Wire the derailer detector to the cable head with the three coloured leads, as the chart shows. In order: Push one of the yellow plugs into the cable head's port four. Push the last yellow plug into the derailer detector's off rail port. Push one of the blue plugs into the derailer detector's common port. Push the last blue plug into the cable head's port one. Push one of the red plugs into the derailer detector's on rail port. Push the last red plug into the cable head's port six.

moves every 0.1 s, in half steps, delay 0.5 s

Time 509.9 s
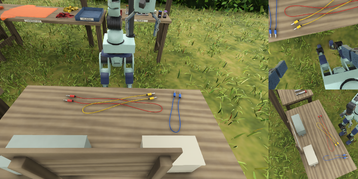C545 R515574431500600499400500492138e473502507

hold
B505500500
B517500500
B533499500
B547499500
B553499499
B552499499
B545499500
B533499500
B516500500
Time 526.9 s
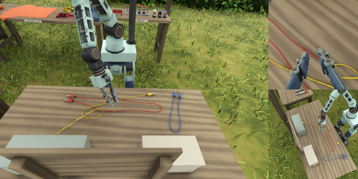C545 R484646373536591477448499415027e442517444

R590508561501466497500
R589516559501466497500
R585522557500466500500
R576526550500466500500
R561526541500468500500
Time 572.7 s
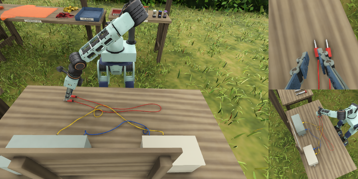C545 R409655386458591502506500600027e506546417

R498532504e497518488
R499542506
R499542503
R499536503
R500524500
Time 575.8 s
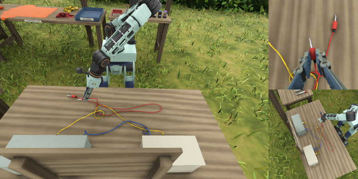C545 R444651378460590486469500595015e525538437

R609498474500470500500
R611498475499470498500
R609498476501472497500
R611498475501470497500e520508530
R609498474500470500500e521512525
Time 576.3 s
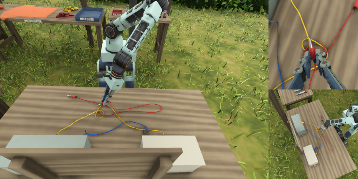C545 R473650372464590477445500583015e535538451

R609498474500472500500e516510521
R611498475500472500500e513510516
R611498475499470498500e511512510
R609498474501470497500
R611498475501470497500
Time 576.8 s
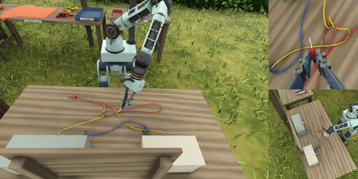C545 R503650365472591468424500565015e541540460

R611498475499470498500
R609498476499472498500
R608500472499472498500
R609502469502470499500e510530479
R600510459502470499500
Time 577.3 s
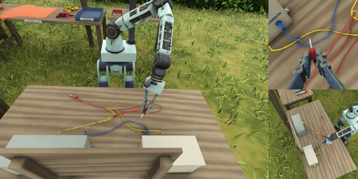C545 R533649358482591462409500542015e544544462

R589518446499470498500
R560526439499472498500
R531528439499476496500
R511524452499482496500
R504516469499490498500
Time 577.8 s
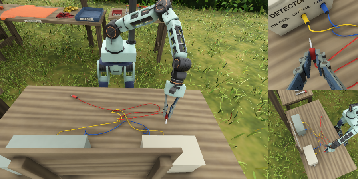C545 R562649351492591459401499516015e547552457

R501506487
hold
hold
hold
R491500494500498500500
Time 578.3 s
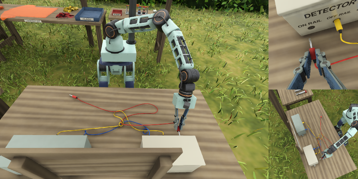C545 R572655337501591458400500497015e544560443

R484500487
R481500482502498499500
R485498481
R492498481
R497500485
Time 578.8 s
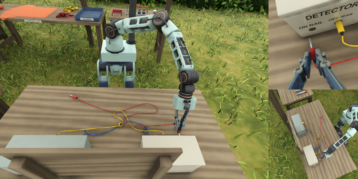C545 R571655336501591458400500497015e544560443

R498502487
R500500488
R501500490
R501500490497500499500
hold
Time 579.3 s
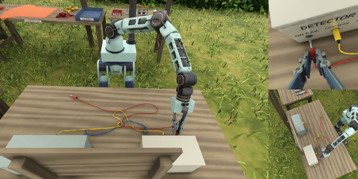C545 R568655331502591458400500496015e541561438

hold
hold
R501500494
R501500490498500501500
R500500486
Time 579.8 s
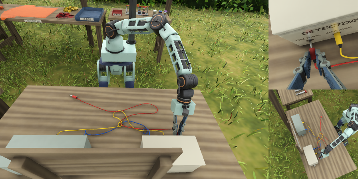C545 R568655329502591458400500496015e540563437

R500498481497500499500
R498498475
R500498474494500499500
R499498477
R500498471
R500498467
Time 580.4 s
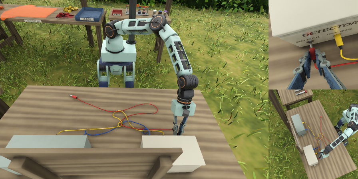C545 R568655328501591458400500496015e540565435

R500496467
R499496472494498499500
R497496473
hold
hold
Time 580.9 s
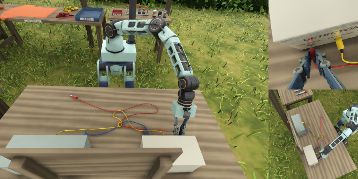C545 R568655325501591458400500496015e539567432

hold
R499498484
R500498493497500499500
R502500499
R502500503500500500500
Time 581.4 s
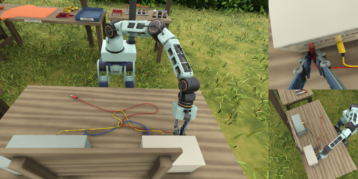C545 R568655323502591458400500496015e538568431

R502500506
hold
hold
R502500503502500499512
R503502501
hold
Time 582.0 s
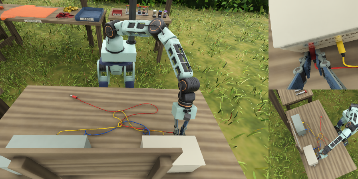C545 R568655323502590457400500496015e539567432

hold
hold
hold
hold
hold
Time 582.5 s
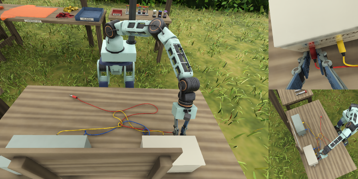C545 R569655324502591458400501496027e538567432

R500484507500502500500
R494468516500508500500e511480524
R473454532498520501500
R446450545499530503500
R420460550500536500500
R402480548500538500500
R394494546501538502500
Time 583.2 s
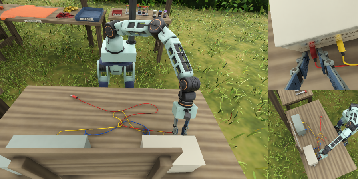C545 R568652325501591458400501498027e539565434

R393498544501538502500e506478532
R393500544501536502500
R392502543501536502500
R393502544501538502500
R390502544501540502500
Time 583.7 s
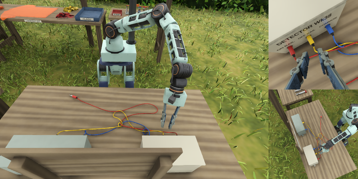C545 R546645338488590459405501530027e542551447

R394502543501538502500e503498508
R393502544501538502500
R395502545501538502500
R394500543501538502500
R393502544501538502500
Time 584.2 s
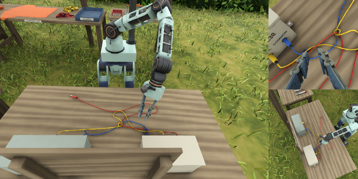C545 R517645349476591466420501560027e541546453

R391502545501536502500
R393502544501536502500e490504478
R393502544501538502500e489508472
R395502545501538502500e485508467
R395502545500536500500e479506461
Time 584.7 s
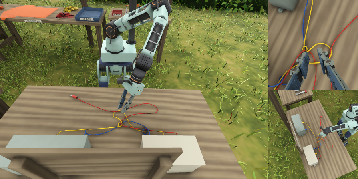C545 R489646361465591477446501584027e540544451

R394502546500536500500e474506457
R394502546501538502500
R397506544501538502500
R395510545501538502500
R395516545500536500500
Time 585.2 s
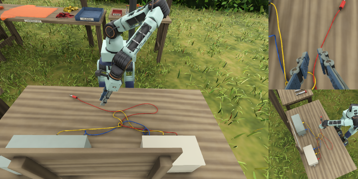C545 R460647373460591490478501597027e535545443

R399522543500536500500
R414526537500536500500
R430526532499534503500
R454520521499526503500e473536463
R473512513500518500500e484528475
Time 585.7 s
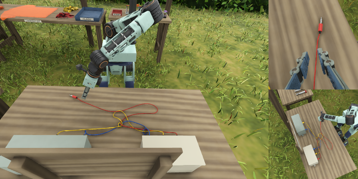C545 R431649385459591505513500599027e523548428

R487504506500510500500e491512489
hold
hold
R502500499
R500502500
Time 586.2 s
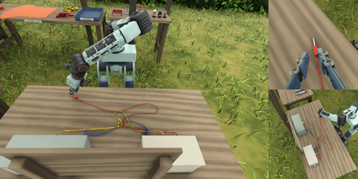C545 R414655392462591516539500592027e513555415

R499508503500498500500
R499518506
R499530506500498500500
R500540507500496500500
R499542506
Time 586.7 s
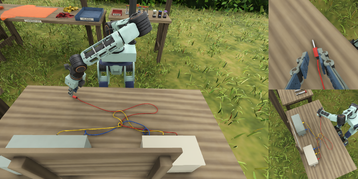C545 R414655392462591517541500591027e512556415

R498536504
R498524501
R502514499
hold
hold
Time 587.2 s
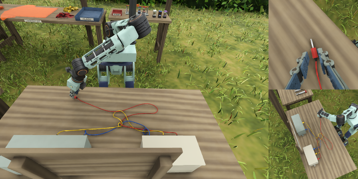C545 R413663394461591516538500592027e511558413

R500500500500500500473
hold
hold
hold
hold
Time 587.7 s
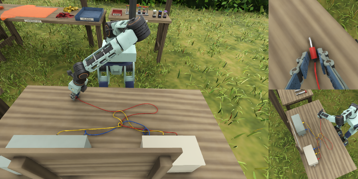C545 R413667394461591516539500592027e510560412

hold
hold
hold
R499494498
R498486497500496500500
